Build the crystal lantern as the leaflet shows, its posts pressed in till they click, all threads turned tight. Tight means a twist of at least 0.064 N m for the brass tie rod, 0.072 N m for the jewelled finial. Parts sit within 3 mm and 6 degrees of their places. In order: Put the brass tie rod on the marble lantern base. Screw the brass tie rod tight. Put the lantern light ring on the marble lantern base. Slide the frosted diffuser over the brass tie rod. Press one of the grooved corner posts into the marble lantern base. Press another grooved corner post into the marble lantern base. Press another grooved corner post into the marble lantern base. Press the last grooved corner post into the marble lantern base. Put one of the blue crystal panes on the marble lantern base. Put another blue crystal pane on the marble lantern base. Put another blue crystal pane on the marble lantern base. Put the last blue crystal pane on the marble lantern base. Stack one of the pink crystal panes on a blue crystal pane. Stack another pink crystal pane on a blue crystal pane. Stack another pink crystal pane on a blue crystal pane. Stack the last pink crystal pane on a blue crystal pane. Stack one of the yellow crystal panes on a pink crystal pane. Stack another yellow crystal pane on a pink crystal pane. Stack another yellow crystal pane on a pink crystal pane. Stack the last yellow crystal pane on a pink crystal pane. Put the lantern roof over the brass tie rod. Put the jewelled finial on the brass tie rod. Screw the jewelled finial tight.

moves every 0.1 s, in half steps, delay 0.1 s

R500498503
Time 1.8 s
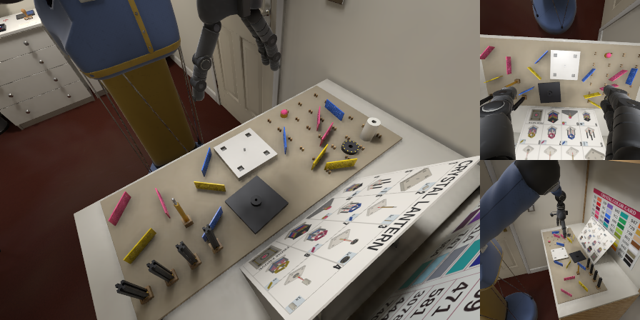C552 R495568359500600500584500554152t500408677i515590678m485590678e391450338

R502494504
R502486504e504492498
R502474504e504478498
R500462503e503466497
R499454504e501462499
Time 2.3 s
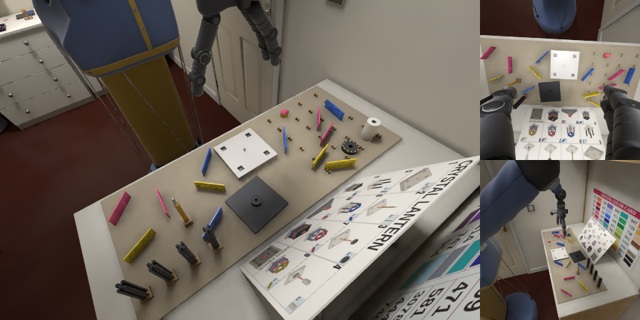C552 R495564359500600500584500554152t500408677i515590678m485590678e391448338

R500444503e500456500
R500444503e500458500
R502450504e501460499
R502456504e504462498
R502456504e504460498
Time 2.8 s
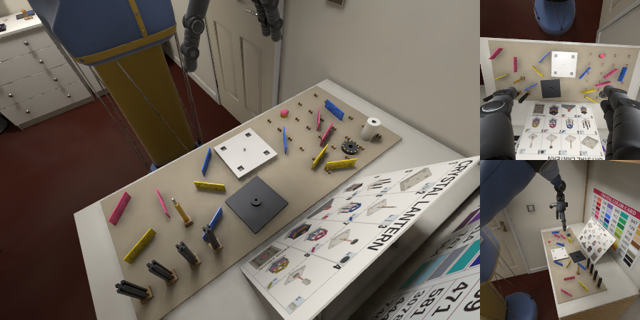C552 R495551359500600500584500554152t500408677i515590678m485590678e390436338

R500456503e503460497
R500454503e503460497
R500454503e503460497
R500452506e501460499
R500458506e504464498
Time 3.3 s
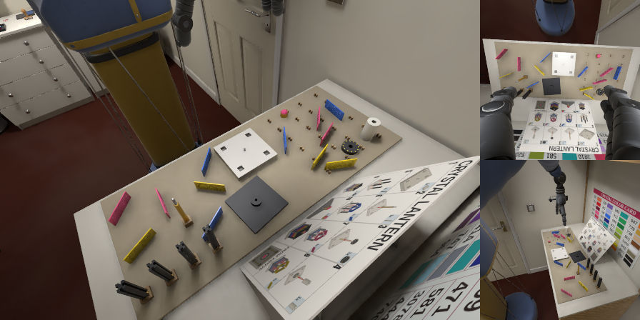C552 R495539359500600500584500554152t500408677i515590678m485590678e391424338

R502456504e504464498
R500458503e503462497
R500454503e501460499
R500456503e503462497
R502460504e506464497
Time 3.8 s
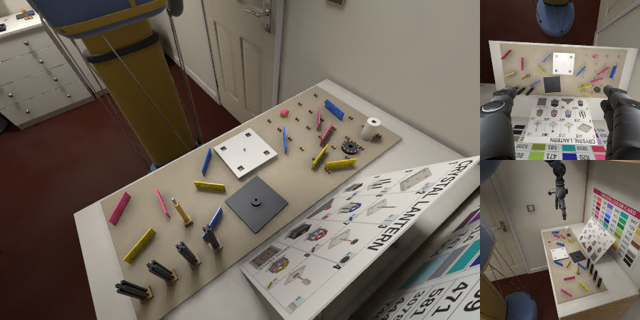C552 R495528359500600500584500554152t500408677i515590678m485590678e390413338

R502470504e507470495
R500482506e504482496
hold
hold
hold
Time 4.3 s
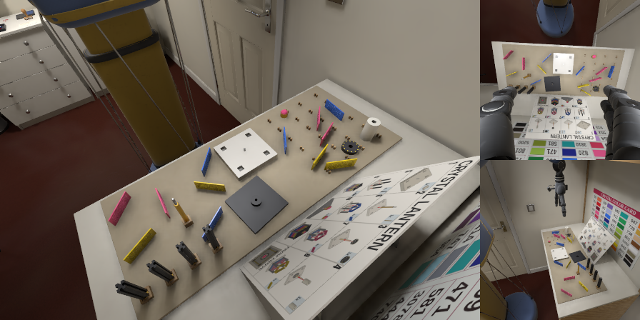C552 R495523359500600500584500554152t500408677i515590678m485590678e391405338

hold
hold
R500508503t500506500i500494500m500494500
R500522503t500512500i500488500m500488500
R497544500t500511500i500489500m500489500
R496564499t500509499i500490499m500490499
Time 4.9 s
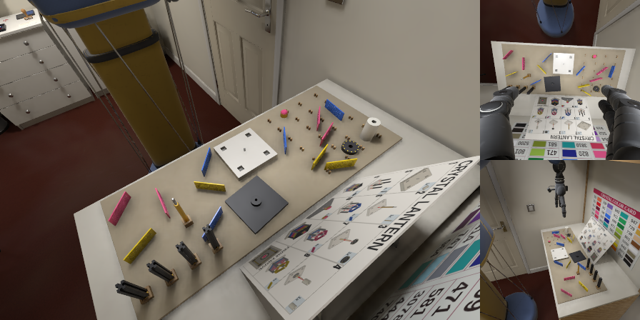C552 R495525359500600500584500554147t500415677i515584679m485584679e391407337

R493588499t500507499i500489499m500489499e516552474
R491602498t500506500i500489500m500489500e520558472
R491608498500498500500t500506500i500488500m500488500e521564471
R493604499t500507500i500487500m500487500e520566472
R493594499t500508500i500488500m500488500e517562475
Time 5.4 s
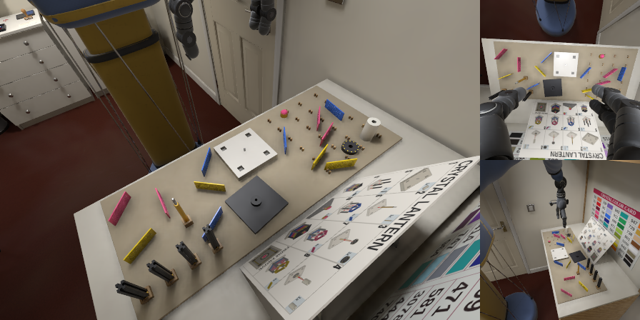C552 R493549357500600500584500554117t500427677i515566678m485566678e396420331

R493578499t500508500i500488500m500488500e513554480
R494562500t500509500i500488500m500488500
R496546502t500509500i500488500m500488500
R499528501t500510500i500488500m500488500
R499518501t500510500i500488500m500488500
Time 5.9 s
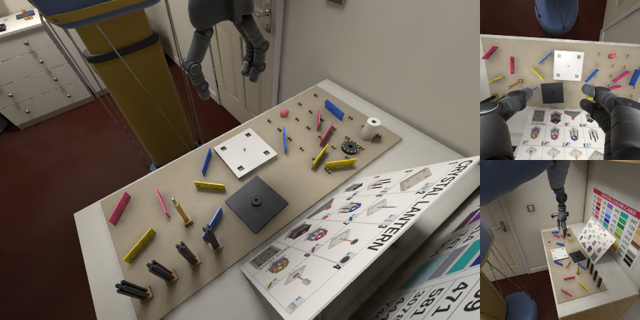C552 R492569356499600500584500555085t500440677i515548678m485548678e400433326

R500510503t500509500i500488500m500488500
R500504503t500511500i500488500m500488500
R500500503t500512500i500488500m500488500
Rt500512500i500489500m500489500
Rt500512500i500495500m500495500
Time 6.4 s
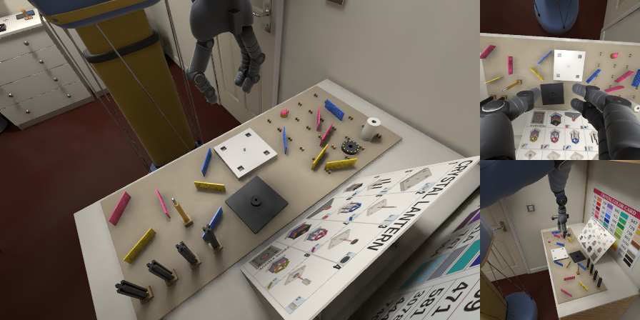C552 R491573356500600500584500555052t500456677i515530678m485530678e400435325

Rt500512500i500496500m500496500
Rt500512500
Rt500502499i500496499m500496499
Rt500508497i500491498m500491498
Rt500502500i500499500m500499500
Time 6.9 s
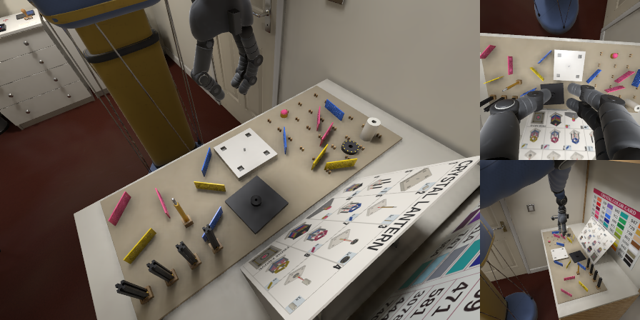C552 R491573356500600500584500555028t500472677i515523678m485523678e400435325

Rt500510498i500495499m500495499
Rt500499501i500505501m500505501
R500496506t500500501i500504501m500504501
hold
R500496506
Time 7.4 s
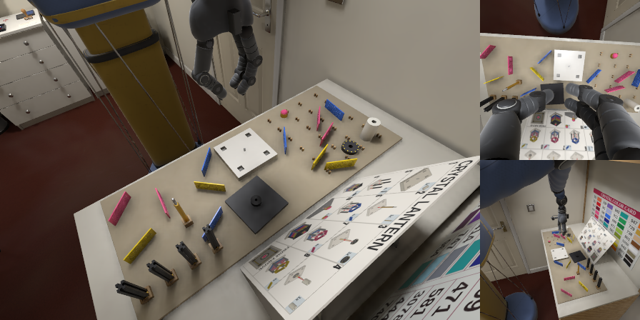C552 R491573356500600500584500555022t500476676i515521678m485521678e400435325

hold
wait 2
R499498501
R496498499 B500501501
R493498496 B500503503
R488498495 B499504504
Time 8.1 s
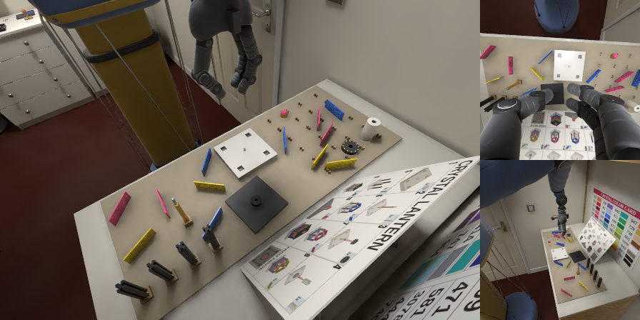C552 R491572356500600500584500555024t500476676i515522678m485522678e400435325

R486498492500502500500 B499505504
R481496488e481498491 B499506505
R478496482500502500500 B499507506
R477498481500504500500 B499508507
R473500479 B499510508
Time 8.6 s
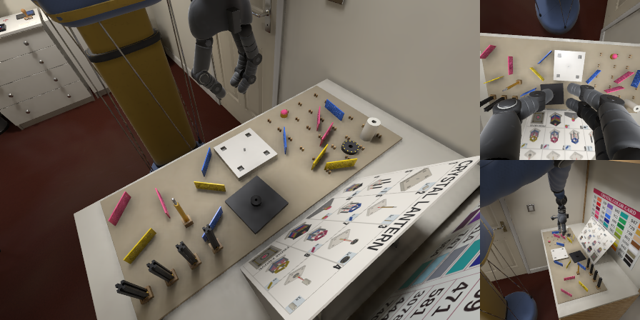C552 R491572356500600500583500555024t500476676i515522678m485522678e400434326

R470498477499504501500 B499510509
R466496475499504501500 B499511510
R463496472500504500500e460498483 B498512511
R460498469500504500500e456498482 B498513511
R456498470500504500500e455500483 B498514512
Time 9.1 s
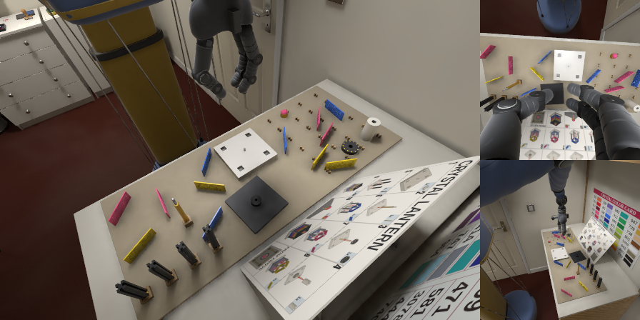C552 R491572356500600500583500555024t500476676i515522678m485522678e401434326

R455498465500506500500 B498514512
R454496463499506501500 B498515513
R452496463499506501500 B498516514
R452498462500506500500e447502481 B498516514
R450498459500506500500e446500481 B498516515
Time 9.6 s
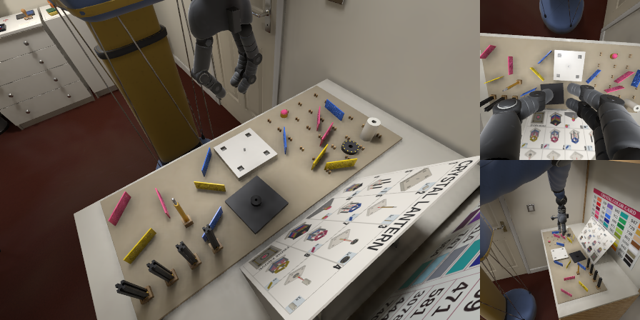C552 R491572356500600500584500555024t500476676i515522678m485522678e401433327

R449496460500504500500 B498517515
R445498457498506501500 B498517515
R447498458498506501500 B497517515
R447498458500506500500e439502483 B497518515
R443496458500506500500 B498518515
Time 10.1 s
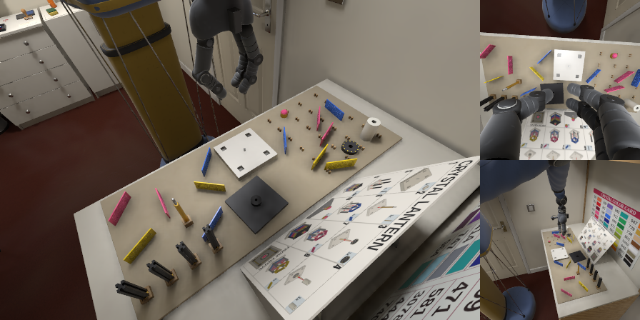C552 R491572356500600500583500555024t500476676i515522678m485522678e400433328

R445496459498506501500 B498517515
R447498457498506501500 B497517516
R448498457500506500500e439506485 B497518515
R448498459500506500500 B498517515
R449496463498506501500 B498517515
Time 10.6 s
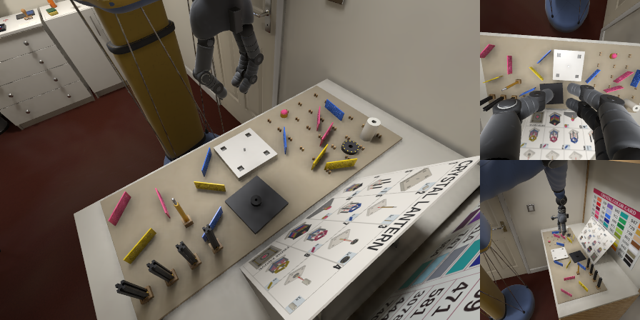C552 R492572356500600500583500555024t500476676i515522678m485522678e399433331

R449498462498506501500 B498516514
R453498462498506501500e444506489 B498516513
R453498462500506500500e447504492 B498515514
R455496465 B498515513
R457496466500504500500 B498514512
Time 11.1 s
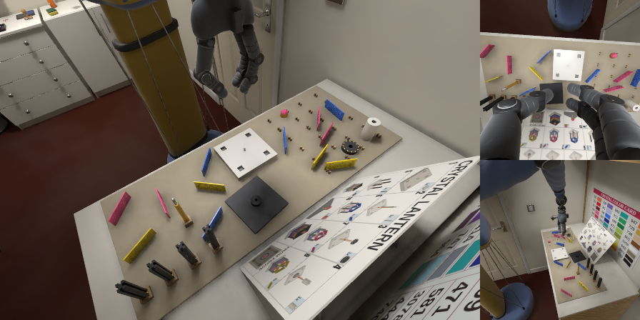C552 R492572356500600500583500555024t500476676i515522678m485522678e399434335

R460496470498504501500 B498513511
R462498472499504503500 B498512511
R463498473499504503500 B499512510
R467498475500504500500e462506495 B499511509
R472496479500504500500 B499510509
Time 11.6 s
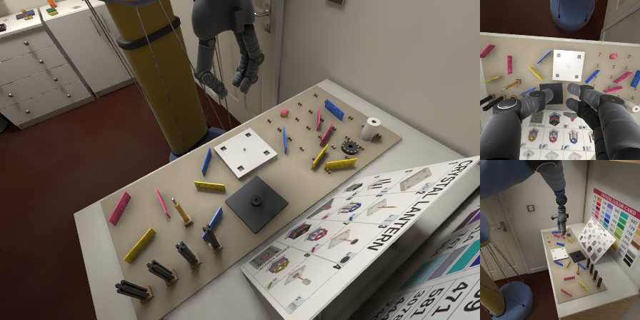C552 R492572356500600500583500556024t500476676i515522678m485522678e398436338

R474496483 B499509508
R475498484498502501500 B499507507
R479498487 B499506506
R483496489500502500500 B499506505
R488496491500502500500 B499505503
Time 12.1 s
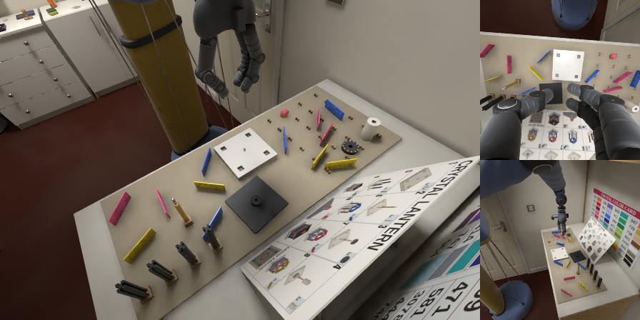C552 R492572357500600500583500556024t500476676i515522678m485522678e397437341

R493496495 B499503503
R495496498 B500502502
hold
hold
hold
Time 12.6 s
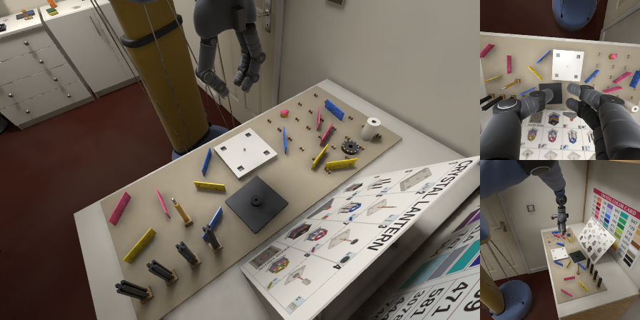C552 R493572357500600500583500556024t500476676i515522678m485522678e397438342

hold
E499500
E484501
E456503
E421504
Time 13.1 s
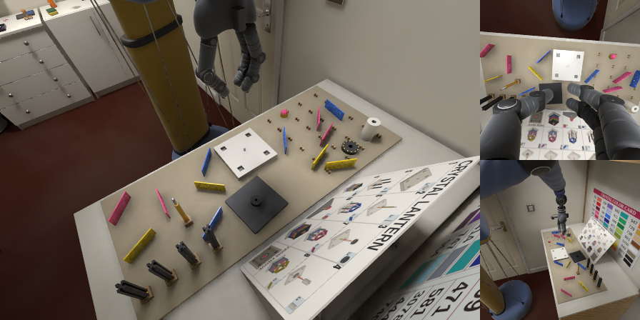C552 R493572357500600500583500556024t500476676i515522678m485522678e397438342

E394506
E381507
E387507
E412505
E447503
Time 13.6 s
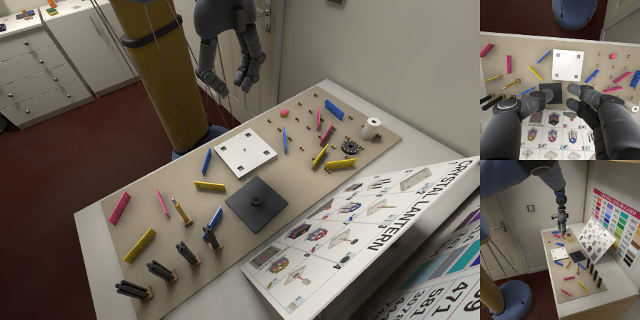C552 R493572357500600500583500556024t500476676i515522678m485522678e397438342

hold
hold
hold
hold
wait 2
R494502498500492500500e488524491
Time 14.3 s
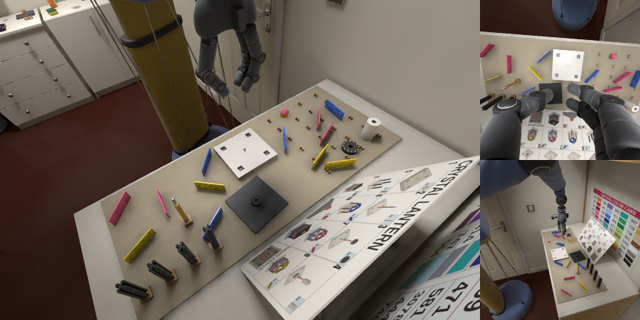C552 R493572357500600500583500556024t500476676i515522678m485522678e397438342

R489506489500480500500e476546484
R477516476500464500500e462564481
R467522463499448502500e459554484
R458528455499434502500e462534491
R457530452499428502500e469520496
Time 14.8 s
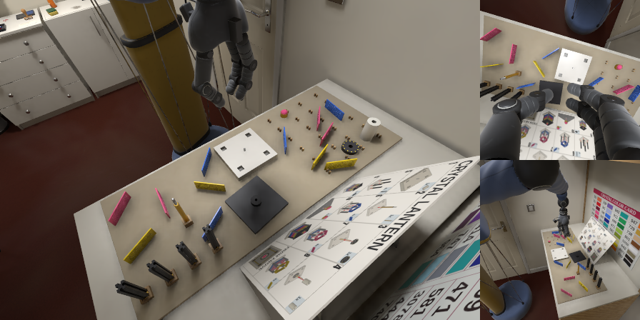C552 R488576351499600500566500575024t500476676i515522678m485522678e390448339

R455534450499424502500e460538493
R455532450501422503500e458546492
R454534449501422503500e461534495
R454534447499424502500e468520498
R456532448499424502500e465532497
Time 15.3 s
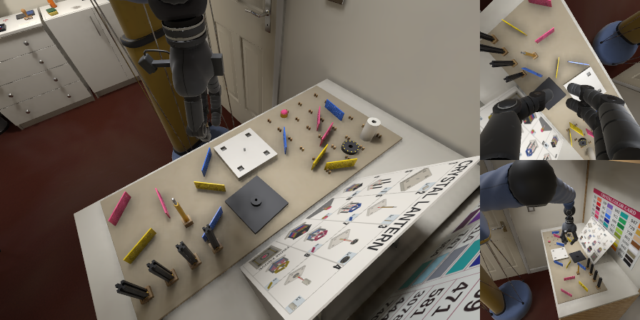C552 R476585337497600501503500600024t500476676i515522678m485522678e380455337

R455532450501426503500e463542496
R455532452501426503500e468532498
R455532450502424501500e472528500
R457530451502428501500e468548498
R460532456501432503500e467558497
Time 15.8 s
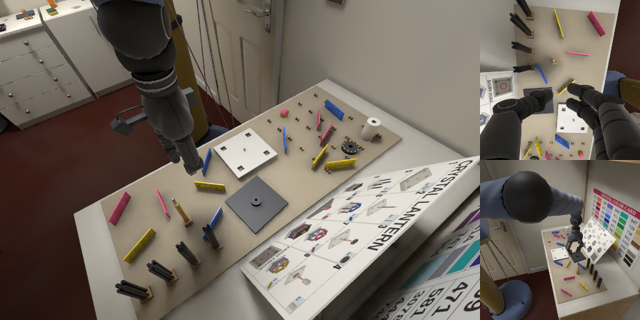C552 R464595323495600500439497579024t500476676i515522678m485522678e371462337

R465534463501444503500e479542498
R474536473502456501500e496522499
R484530485500474500500e503512499
R493522495498486499500e501522498
R497510501e496526499
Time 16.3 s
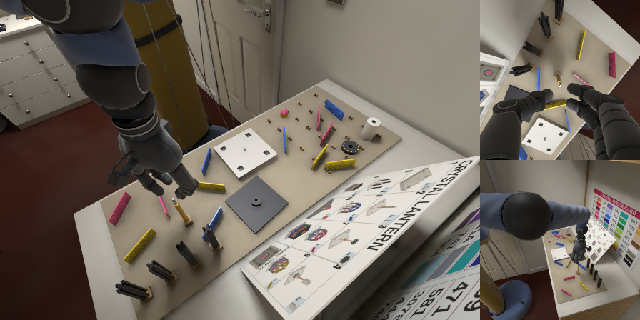C552 R456605314494600500410494544024t500476676i515522678m485522678e367471337

R497504503e498518499
Re503512499
R501498503500500500500
hold
hold
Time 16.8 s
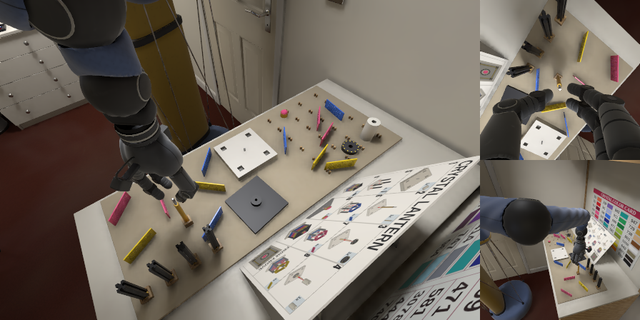C552 R455607313494600500409495542024t500476676i515522678m485522678e366474337

hold
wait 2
R498506506
R498522506
R498546506
R500564504e513540494
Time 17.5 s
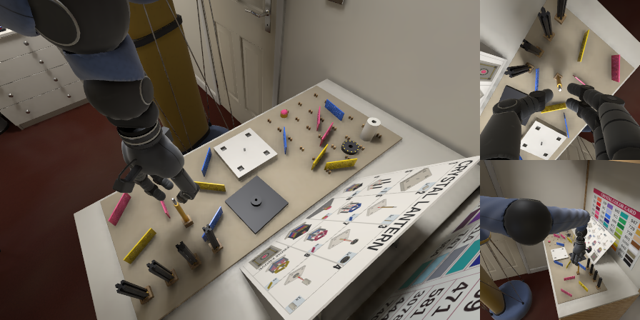C552 R456609313494600500409494542024t500476676i515522678m485522678e367475336

R500570504
R498570506e515546495
R499556504t500504499i500497499m500497499
R499542504t500502500i500498500m500498500
R503526503t500505499i500496499m500496499
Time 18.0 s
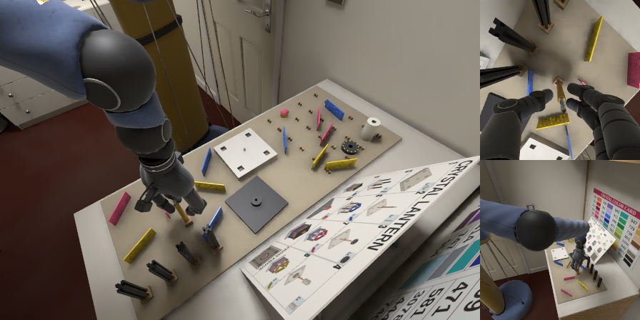C552 R455627314493600500409494542023t500477676i515522678m485522678e371484335

R502516505t500499500i500501500m500501500
Rt500499500i500501500m500501500
R501500503t500498501i500501501m500501501
Rt500503500i500497500m500497500
Rt500504500i500496500m500496500
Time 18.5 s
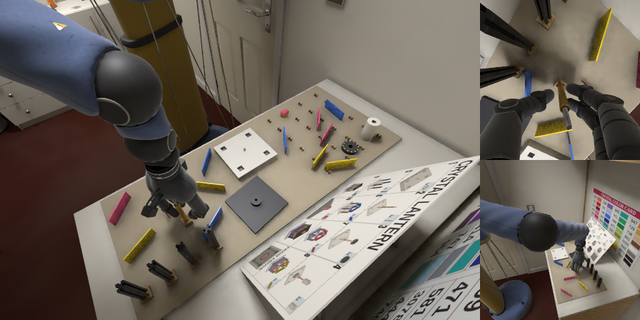C552 R456632314494600500409494542021t500478676i515521678m485521678e373486335

Rt500505500i500495500m500495500
R499496504t500504500i500495500m500495500
Rt500504500i500495500m500495500
Rt500504500i500495500m500495500
Rt500504500i500495500m500495500
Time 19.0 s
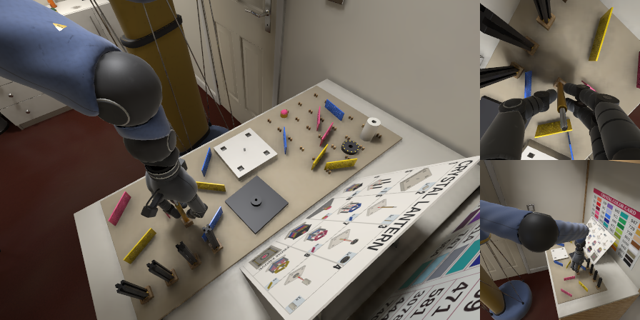C552 R456632314494600500409494542008t500484676i515515678m485515678e372487335

Rt500499500i500500499m500495500
Ri500500499m500495500
Rt500505498i500495498m500497499
Rt500511496i500490497m500495497
Rt500515494i500487496m500492496
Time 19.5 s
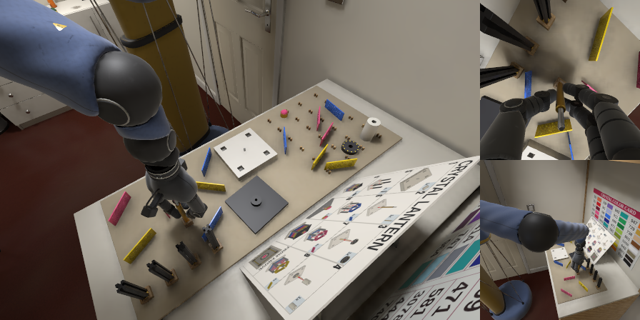C552 R456632314494600500409494542003t500485676i515514678m485508678e372487335

Ri500487495
Ri500485494
hold
hold
hold
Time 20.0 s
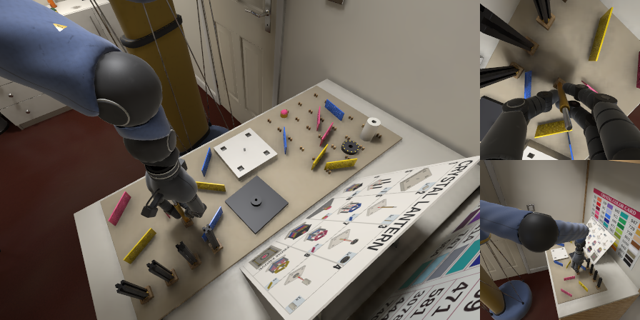C552 R456632314494600500409494542000t500489675i515513678m485502675e373487335

hold
R501494503
hold
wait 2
R499482502
R499466502
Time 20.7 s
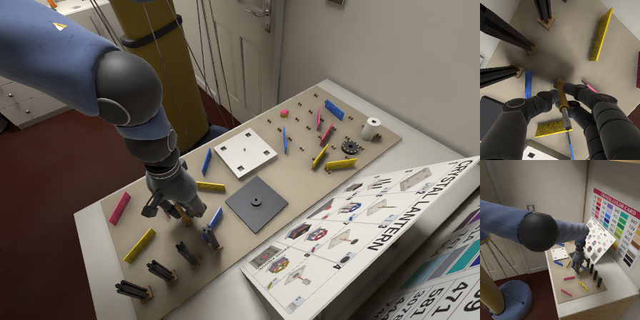C552 R456632314493600500409494542000t500489675i515513678m485502675e373487335

R500448504
R503440510500496500500
R511446522500480500500
R522460537500464500500e507482499
R534476555501446498500e520484497
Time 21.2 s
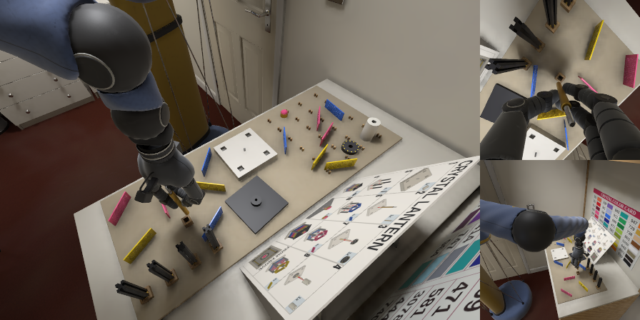C552 R458619316494600499406495533000t500489675i515513678m485502675e369483336

R544486567503430499500e532490496
R546492574503422499500e536492495
R547494577501420498500t500510496i500484494e536496495
R546494579501420498500e526514495
R546496579501422498500
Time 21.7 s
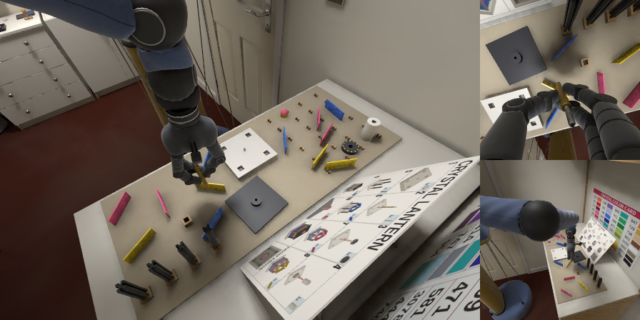C552 R470617334497600497405496468000t500489675i515513679m485502675e376479335

R545496576501422498500
R549494576499420497500
R547494577499420497500
R547494577498420499500e556492499
R546496574496424499500e560488500
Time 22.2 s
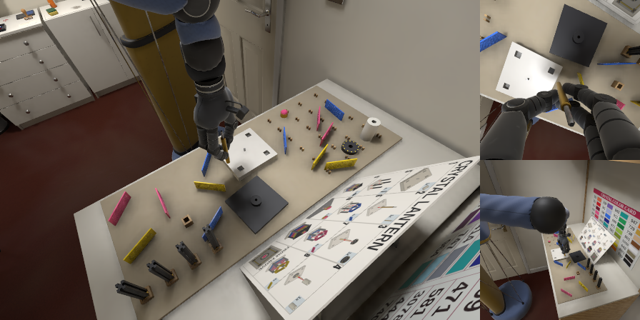C552 R482617353501600495451496413000t500489676i515513679m485502675e388480334

R545498572496428499500
R534506561498440499500i500484493
R526512547498452499500
R516516530498470499500
R508516518500484500500
